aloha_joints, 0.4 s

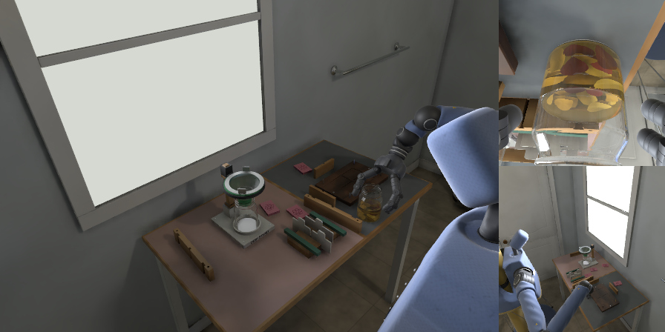R joints 131 83 -126 129 -58 39 -39, 515 -312 76, -7 70 -71, -99 -11 -1, 111, tips 0 -68 177, 15 65 178, -15 65 178. Torso joints 462. Base. Camera -103 580 880, 72 -44 -53, -56 -83 -7
[2.288, 1.455, -2.198, 2.246, -1.004, 0.680, -0.677, 0.73, 0.000, -0.068, 0.177, 0.015, 0.065, 0.178, -0.015, 0.065, 0.178, 0.462, 0.000, 0.000, 0.000]

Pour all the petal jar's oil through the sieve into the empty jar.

[2.288, 1.455, -2.198, 2.246, -1.004, 0.680, -0.677, 0.65, 0.000, -0.063, 0.177, 0.015, 0.058, 0.178, -0.015, 0.057, 0.178, 0.462, 0.000, 0.000, 0.000]
